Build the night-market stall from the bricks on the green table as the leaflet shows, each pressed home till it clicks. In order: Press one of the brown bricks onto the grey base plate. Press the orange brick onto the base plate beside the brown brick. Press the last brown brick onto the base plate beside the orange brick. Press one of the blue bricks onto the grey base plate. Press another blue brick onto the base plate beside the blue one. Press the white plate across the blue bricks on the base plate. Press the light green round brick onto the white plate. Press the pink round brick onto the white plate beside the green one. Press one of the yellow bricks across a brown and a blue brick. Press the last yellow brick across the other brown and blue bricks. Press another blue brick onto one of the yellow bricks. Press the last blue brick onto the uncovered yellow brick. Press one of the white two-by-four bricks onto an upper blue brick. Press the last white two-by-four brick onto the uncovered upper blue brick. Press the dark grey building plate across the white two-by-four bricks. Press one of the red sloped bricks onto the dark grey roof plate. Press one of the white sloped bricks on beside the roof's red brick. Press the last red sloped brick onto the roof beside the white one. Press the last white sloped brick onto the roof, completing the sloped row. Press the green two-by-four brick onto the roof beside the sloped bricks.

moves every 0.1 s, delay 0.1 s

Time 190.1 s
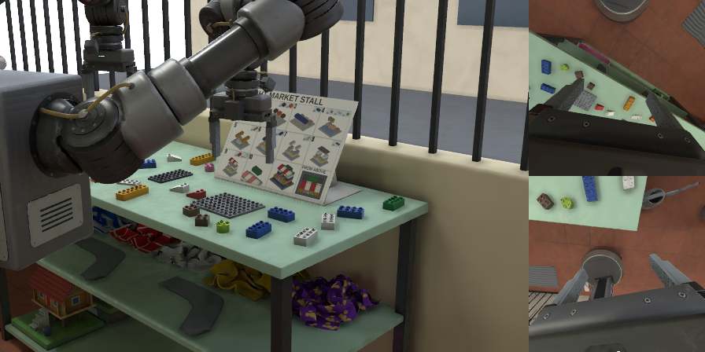C516 R490580571500600500591500458110e517501517 L414562624500600500409500542110e353490609

hold
R500498500 L500498500
R500492500e500493500 L500492500e500493500
R500485500e500485500 L500485500e500485500
R499478500e500479500 L500478499e500479500
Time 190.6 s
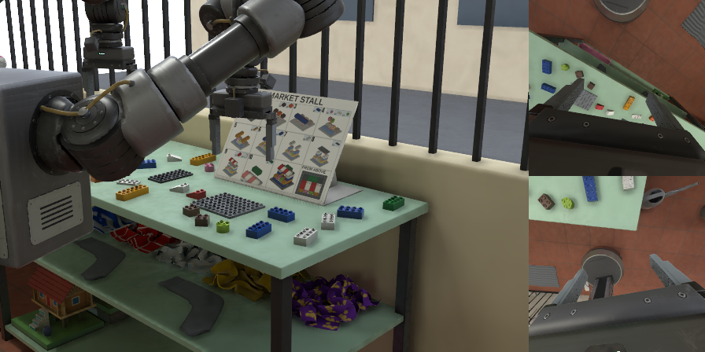C516 R490576572500600500591500458110e517498517 L414559625500600500409500542110e353487609

R499474499e499476499 L499474499e500476498
R500474500e499476499 L499474500e500476498
R500478500e500478500 L500478500e500478499
R500479500e500479500 L500479500e501479500
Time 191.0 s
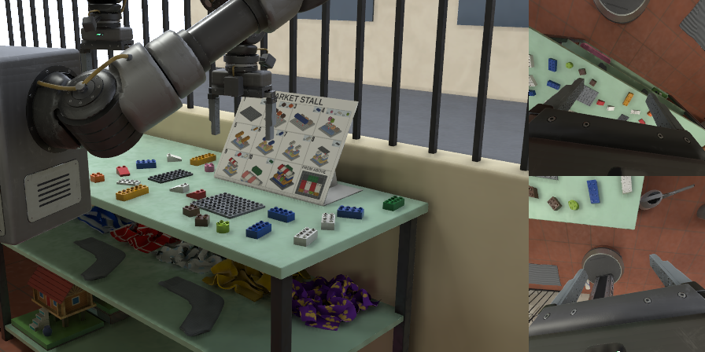C516 R490567571500600500591500458110e517490516 L414549624500600500409500542110e353479608

R500479500e500479500 L500479500e500479500
R500478500e500479500 L500479500e500479500
R500478500e500479500 L500479500e500479500
R499480500e500480500 L500480500e500480501
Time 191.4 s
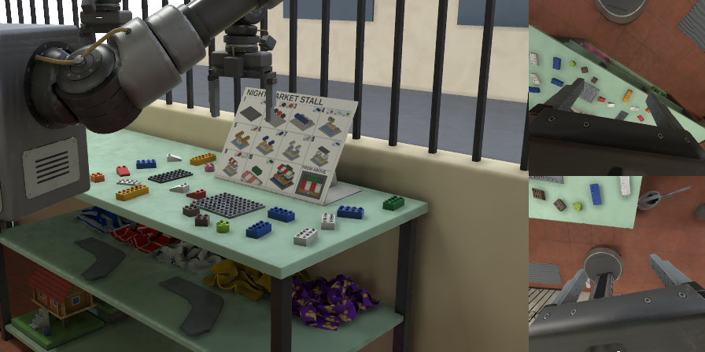C516 R490558572500600500591500458110e517481516 L414540624500600500409500542110e353470608

R500481500e500480500 L500481500e500480501
R500483500e501481501 L500482500e499480502
R500487500e502483501 L500487500e499483503
R500493500 L500493500e499491503
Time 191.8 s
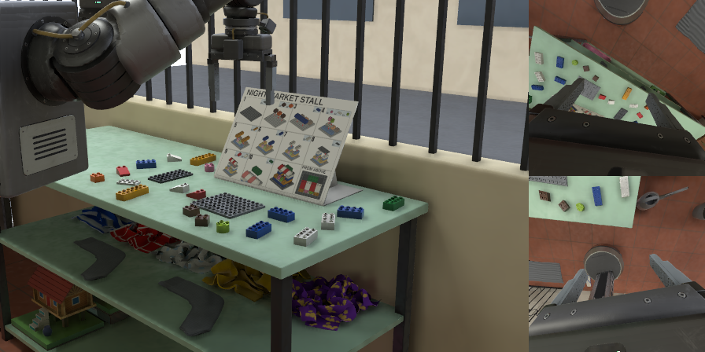C516 R490550572500600500591500458110e517472517 L414532624500600500409500542110e353462608

R500498500
hold
hold
hold
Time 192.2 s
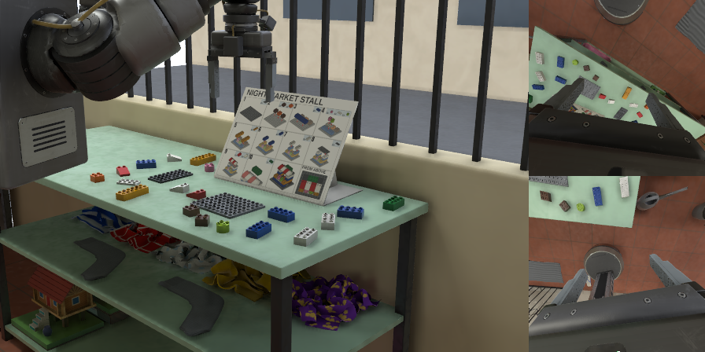C516 R490549572500600500591500458110e517470517 L414531624500600500409500542110e353460609

L507503506503502499500e505498496
L516508514506504498500e511498493
L528513523510507496500e518504494
L537517530513509494500e522511498
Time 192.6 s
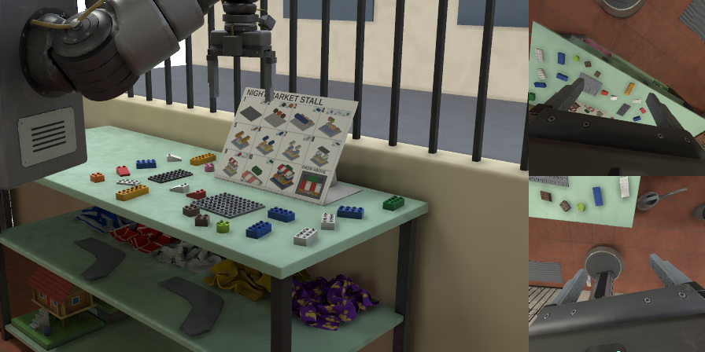C516 R490549571500600500591500458110e517470517 L420534630503600508412499547110e358460607

L542519534514510493500e523518503
L543520535515511493500e523522505
L544520535515511492500e521523505
L544519535515511491500e518523505
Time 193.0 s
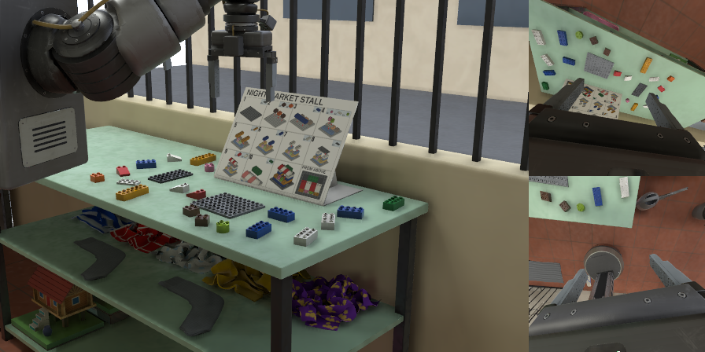C516 R490549572500600500591500458110e517470517 L436542642513596524419497558110e366466608

L544518535515511490500
L545519535515511489500
L544519534514511489500
L544518534513511489500
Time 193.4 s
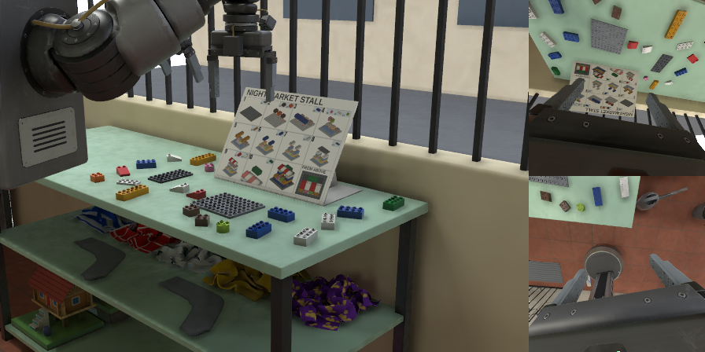C516 R490549571500600500591500458110e517470517 L457551659533585541430493571110e376480611

L543517533512511488500
L541516529511510488500
L531513523509508491500
L522508516506505493500
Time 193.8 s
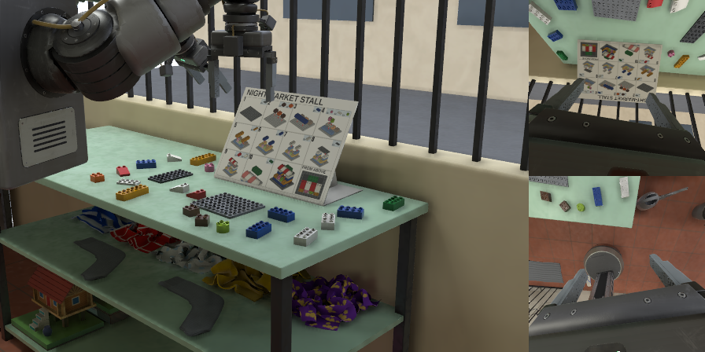C516 R490549572500600500591500458110e517470517 L472557670550573546439492578110e380492613

L511504509504503496500
hold
hold
hold
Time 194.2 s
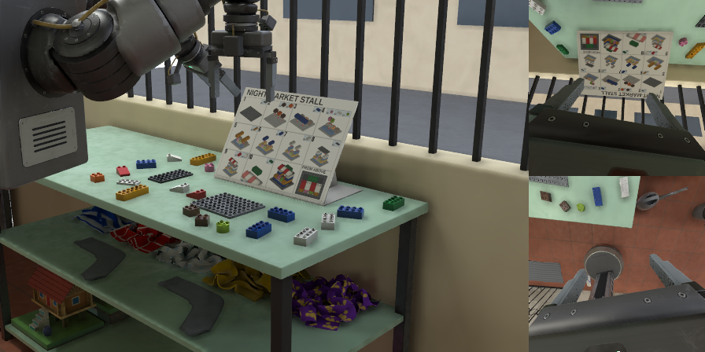C516 R490549572500600500591500458110e517470517 L476559673555569548441491580110e383498613

L494506494498501501460
L486513487496503504460
L476521480494505507460
L469527473492506509460
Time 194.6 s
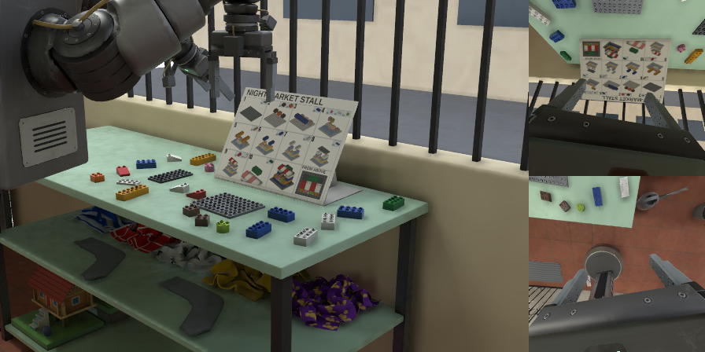C516 R490549572500600500591500458110e517470517 L472562669553573544444492582097e380497615

L465532468492507511460
L464533467492508512469
L463534467491508512500
L462534467491508513500
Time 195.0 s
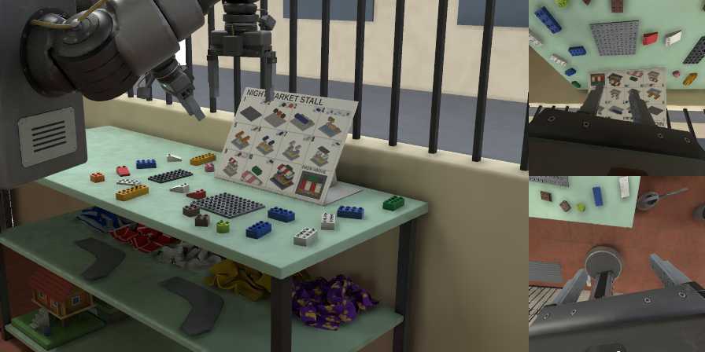C516 R490549572500600500591500458110e517470517 L458575656545584530454493588044e371495620

L462534466492508513500e490500505
L462534466493508513500
L462532467493507513500
L462532467493507514500
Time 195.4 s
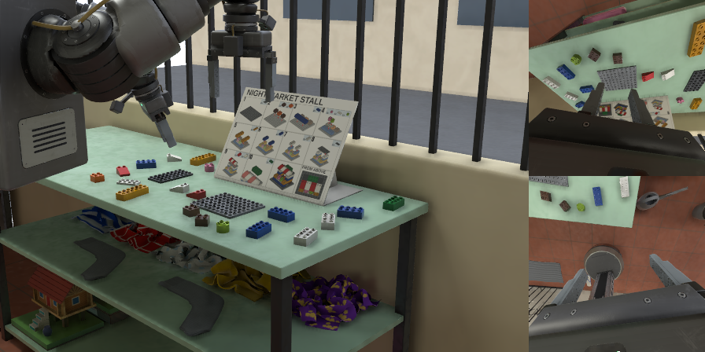C516 R490549572500600500591500458110e517470517 L442590642531594516465496594044e365496623

L462533468494508514500e501505501
L462533468494508514500
L464530470495507513500
L465528471495506513500
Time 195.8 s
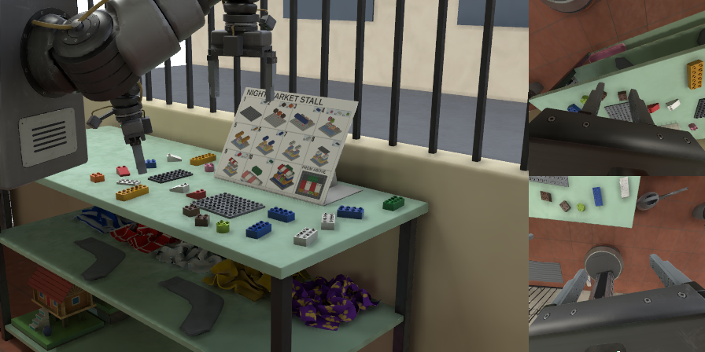C516 R490549572500600500591500458110e517470517 L424605627511599504478498597044e365500625

L473521478496505510500
L481515485498504507500
L490508492
hold
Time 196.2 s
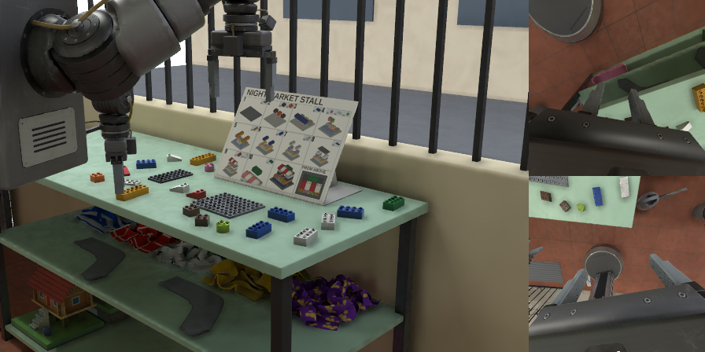C516 R490549572500600500591500458110e517470517 L415612620501600500483500599044e367503625

hold
hold
B503500502
B511500508
B522500516
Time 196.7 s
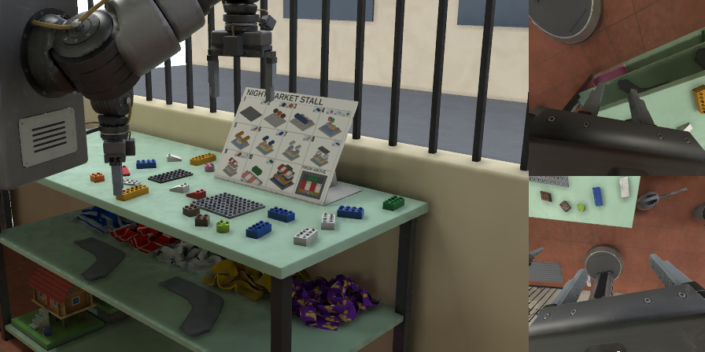C516 R490549572500600500591500458110e517470517 L415612620501600500483500599044e366503625

B533501524
R500502506 L500503504 B543501532
B552502537
B559502542
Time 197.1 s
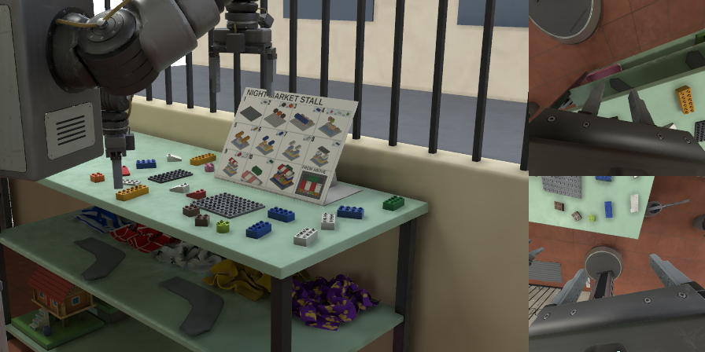C516 R490549591500600500593500464110e521470539 L412612635500600501476499597044e363503636

L499500501 B564503545
B566503546
B565503546
R499500501 B563503544
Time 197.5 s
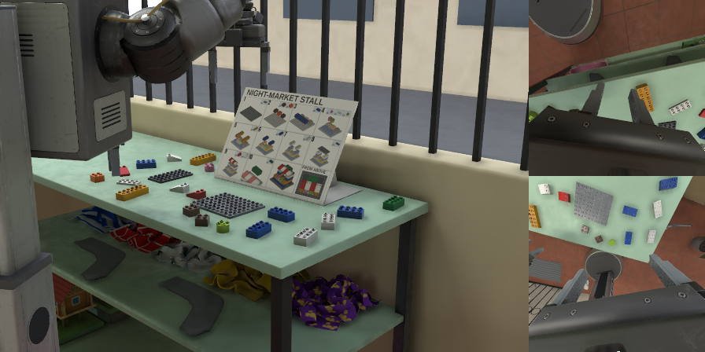C516 R486549637500600500598500479110e523470595 L402612668500600500462500592044e351503664

B558502541
L499499498500500500500 B553502536
B544501531
R500499497 L500499498 B534501525
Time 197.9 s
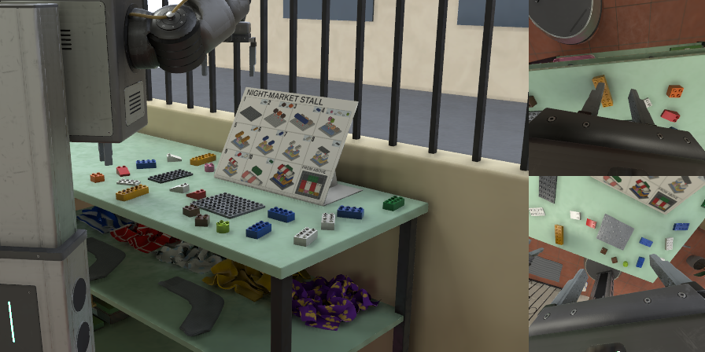C516 R478549669500600500599500489110e521470625 L391612690500600500452500588044e343503678

B523501517
R501498496 L501498497 B511500508
B502500498
B499500488
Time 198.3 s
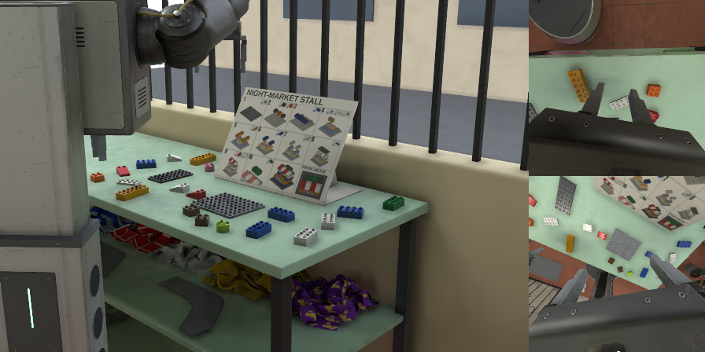C516 R473549684500600499600500495110e518470642 L385612701501600500448501585044e339504686

R501499497 B499500478
L501500501 B500500467
R501501501 B501500458
L502500500 B501500449
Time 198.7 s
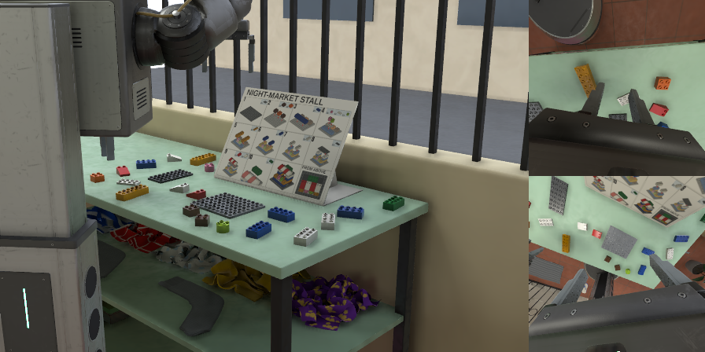C516 R481549676500600500599500487110e525470630 L395612700501600500454500589044e350504691

B500500441
B499500434
R501499498 B500500428
R501500499 L500500500500501500500 B500500425
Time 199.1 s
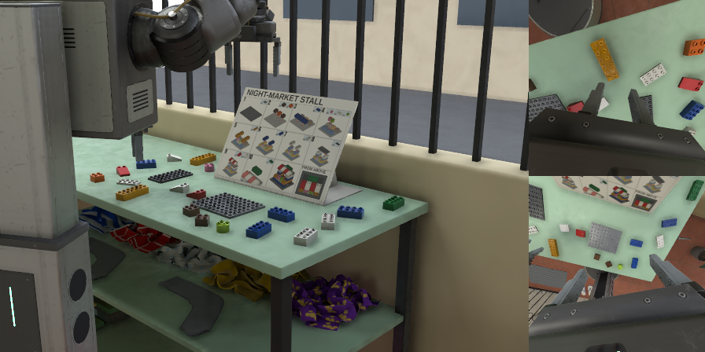C516 R499549658500600500595500469110e533470603 L419612698500600500471500596044e374504697

B500500421
B500500421
L500499499 B500500420
B500500421
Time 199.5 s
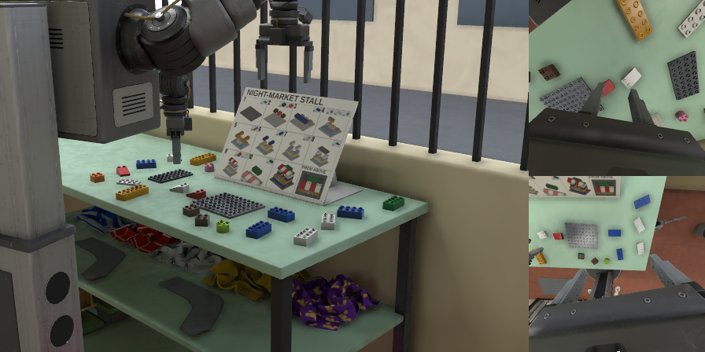C516 R515549635500600500587500450110e537470578 L445612690500600500493500600044e396504699

B500500423
B500500428
B500500435
B500500441
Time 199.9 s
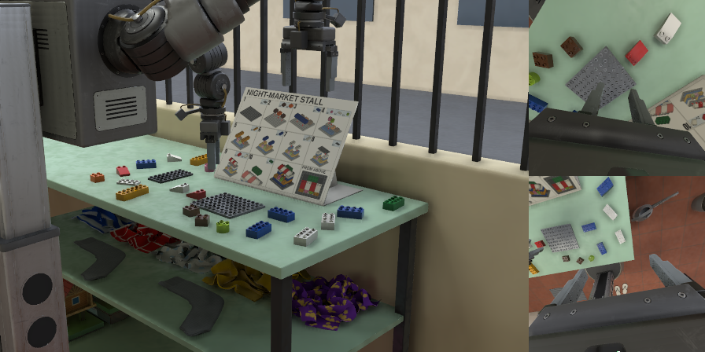C516 R526549605500600500573500432110e535470545 L470612675500600500516500599044e425504695

B500500450
L499500501 B500500458
R499499501 L499500501 B500500469
B500500478
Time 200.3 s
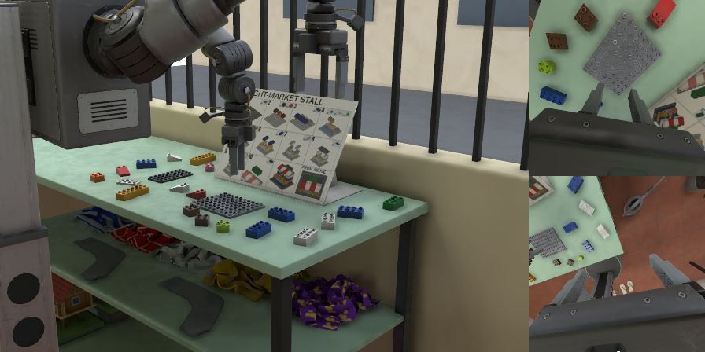C516 R530549584500600500561500421110e529470523 L485612662500600500531500595044e444504688

R499500502 L499500501500499500500 B500500489
R499500502 L499500502
L499500501
hold
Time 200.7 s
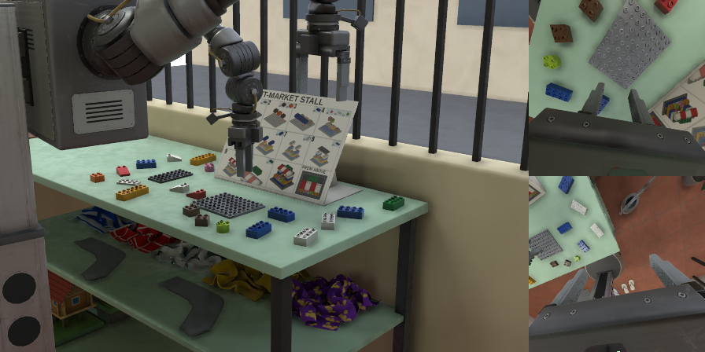C516 R530549579500600500558500419110e526470518 L489612658500600500534500594044e449504686

hold
hold
L490502497500503500500
L479505495500506500500
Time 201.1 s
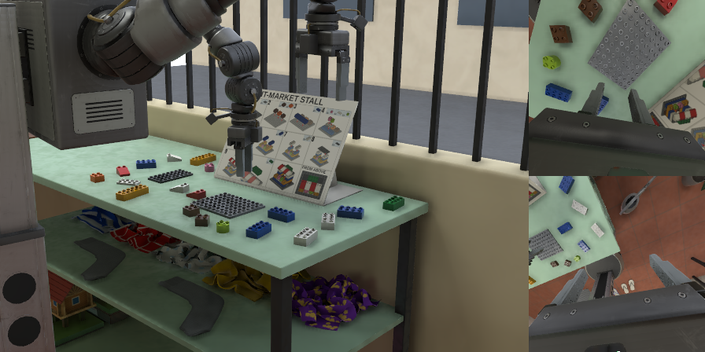C516 R530549579500600500558500419110e526470518 L489612658500600500534500594044e449504686

L466508492500510500500
L456510490500513500500e490509516
L450511488500515500500e490512516
L449511487500516500500e492514513
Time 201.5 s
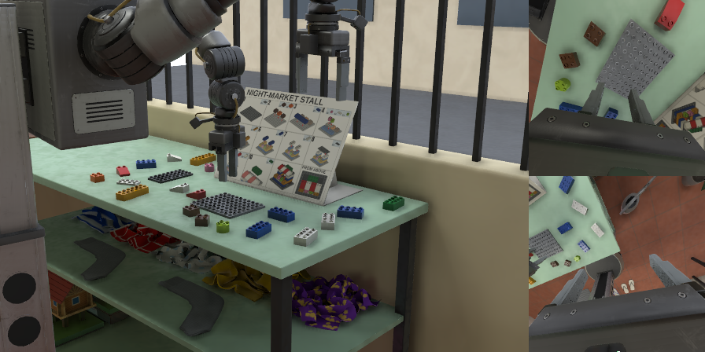C516 R530549579500600500558500419110e527470518 L476615655500600500546500589044e446505691

L450513488500516501500e491522515
L455514489500514501500e493526512
L469517493500509500500e498522504
L483517496500505500500
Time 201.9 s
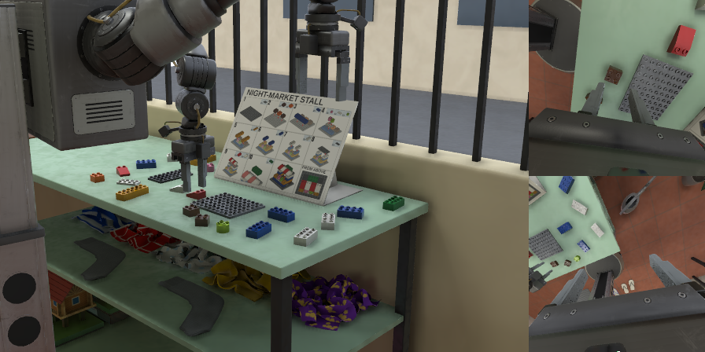C516 R530549579500600500558500419110e526470518 L453621650500600500566500575044e442516697

L494511498500502501500
L499503499
hold
hold
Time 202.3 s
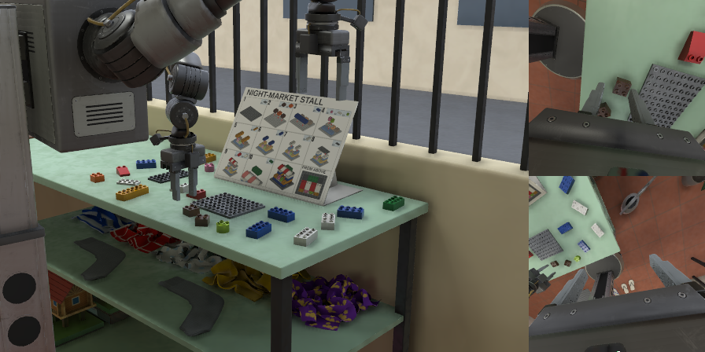C516 R530549579500600500558500419110e526471518 L451625649500600500568500573044e442518697

L505504501500504500500
L510509502500508500500
L510511502500508500500
L507512501500506500500
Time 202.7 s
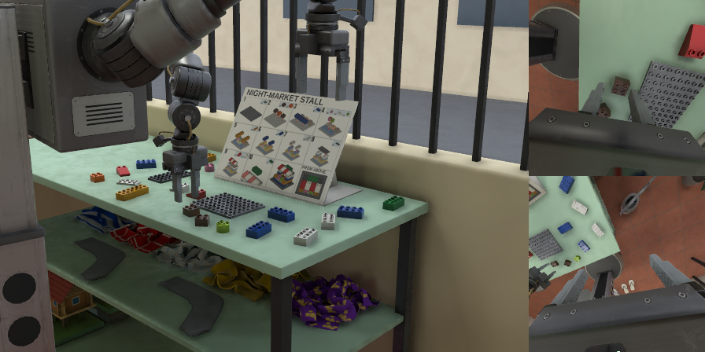C516 R530549579500600500558500419110e526471518 L453627649500600500572500569044e443519696

L503514501e498517502
L500516500e494525506
L500513500
L500508501
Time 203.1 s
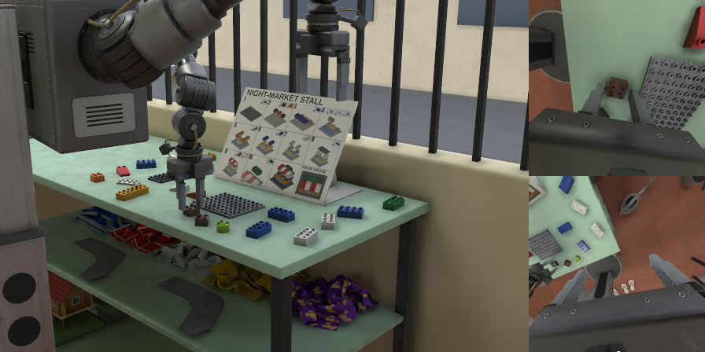C516 R530549579500600500558500419110e526470518 L454634650500600500576500565044e442528697

L500504500
hold
hold
hold
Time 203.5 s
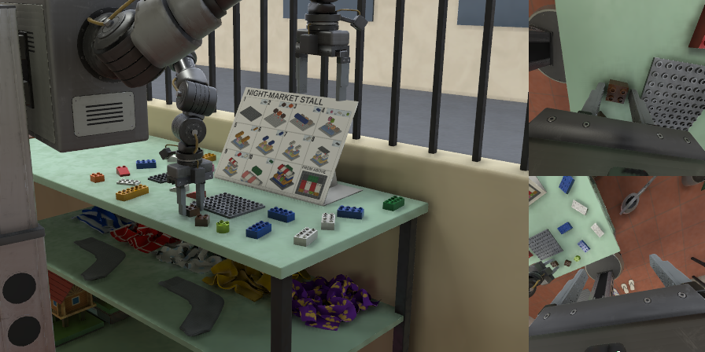C516 R530549579500600500558500419110e526471518 L454635650500600500576500565044e441529697

L500500500500501500460
L500500500500501500460
L500500500500500500460
L500500500500499500466
